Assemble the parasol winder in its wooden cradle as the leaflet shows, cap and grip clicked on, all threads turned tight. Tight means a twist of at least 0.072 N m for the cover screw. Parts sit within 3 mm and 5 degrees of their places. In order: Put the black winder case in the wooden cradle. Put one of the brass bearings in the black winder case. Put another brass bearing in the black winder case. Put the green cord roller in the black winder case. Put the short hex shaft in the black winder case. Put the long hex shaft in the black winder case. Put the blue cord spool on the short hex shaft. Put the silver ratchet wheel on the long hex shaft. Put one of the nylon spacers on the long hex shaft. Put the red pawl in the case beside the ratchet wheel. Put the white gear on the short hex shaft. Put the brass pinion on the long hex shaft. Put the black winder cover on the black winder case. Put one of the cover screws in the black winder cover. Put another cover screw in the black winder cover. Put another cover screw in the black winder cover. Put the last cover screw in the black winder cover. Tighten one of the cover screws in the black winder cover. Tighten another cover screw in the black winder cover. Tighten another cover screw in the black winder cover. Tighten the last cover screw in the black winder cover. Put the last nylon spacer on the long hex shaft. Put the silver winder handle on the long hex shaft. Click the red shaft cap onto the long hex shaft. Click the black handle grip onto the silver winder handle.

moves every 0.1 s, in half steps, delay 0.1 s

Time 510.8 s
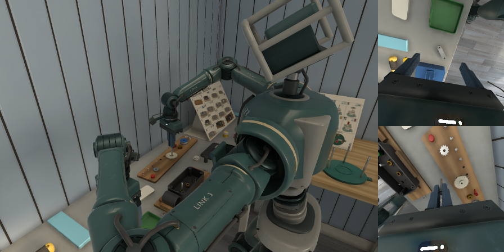C526 R478628466500600500435500576006e539545498 L452619358500600500584500446098e480566288

R556500392500522500500
R553502395498522498500
R545520412498518500500
R535540435498514500500e470502461
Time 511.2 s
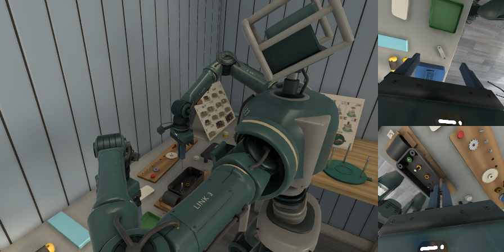C526 R490628442500600500448500585006e535539491 L452619358500600500584500446098e480566288

R520544463
R508538485500504500500
R503522496
R500508500
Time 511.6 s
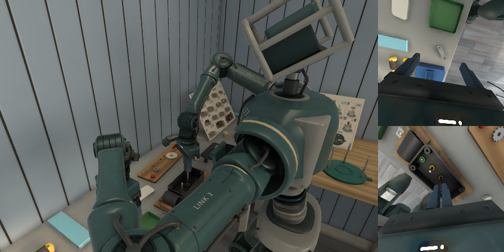C526 R495637433500600500454500589006e530540485 L452619358500600500584500446098e480566288

hold
hold
R500500502500474500500
R500500502500450500500
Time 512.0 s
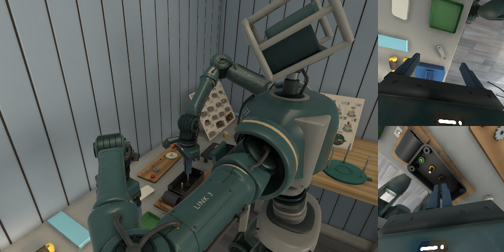C526 R495638433500600500452500588006e529541484 L452619358500600500584500446098e480566288

R500502500500444500500
R500502500500448500500
R498500500500458500500
R500500500500468500500
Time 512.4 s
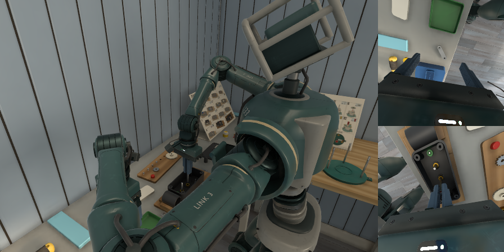C526 R495638433500600500422500562006e529543486 L452619358500600500584500446098e480566288

R500502500500482500500
hold
hold
hold
R502506500
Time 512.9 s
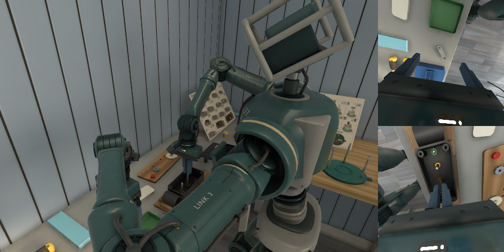C526 R495638433500600500415500553006e529545487 L452619358500600500584500446098e480566288

R502512500
R500514500
R498510500
hold
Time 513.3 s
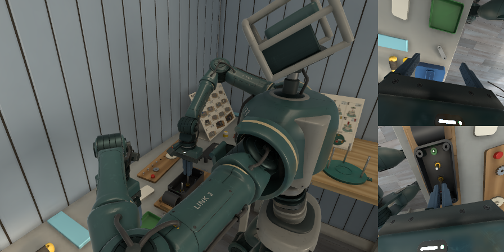C526 R495641433500600500415500553006e529546486 L452619358500600500584500446098e480566288

R500502500
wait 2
R500502500
R500506500
R500508500
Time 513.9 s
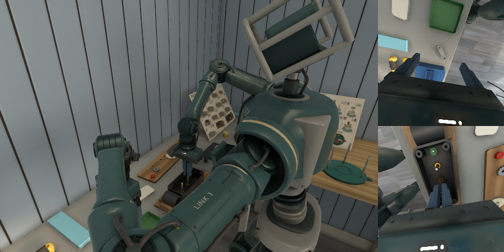C526 R495642433500600500415500553006e529546486 L452619358500600500584500446098e480566288

R500506500
hold
hold
R500504500500500500510
hold
